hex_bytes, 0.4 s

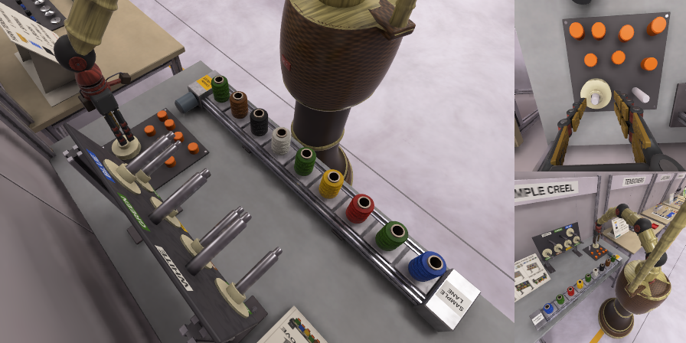R -443 716 569, -5 100 -2, 66 2 -75, 58. Base. Camera 820, -2 86 50, 100 2 0

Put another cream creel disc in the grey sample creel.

78B7788B57D08AC7E18F4800800800
